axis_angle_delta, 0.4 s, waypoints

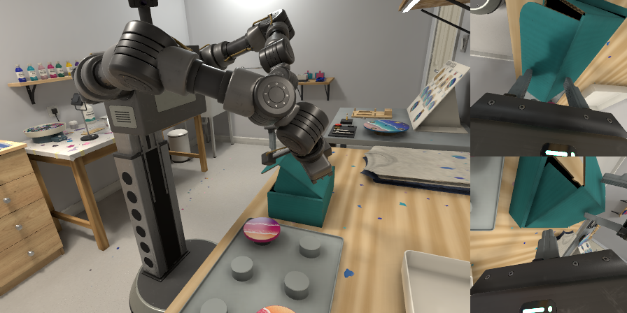R 669 -150 150, -5 67 -74, -64 55 54, 0. L 567 -63 155, 15 -33 -93, 99 6 14, 64. Base. Camera 816 -762 449, -48 80 -37, 87 49 -8

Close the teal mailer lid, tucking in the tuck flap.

right position: 4.0 7.0 -3.9; rotation: -0.95 0.22 -0.24 13.1; gripper: 0.4
left position: 0.1 0.0 -0.1; rotation: 0.36 0.93 -0.04 0.3; gripper: 6.3
base: 0.0 0.0 0.0
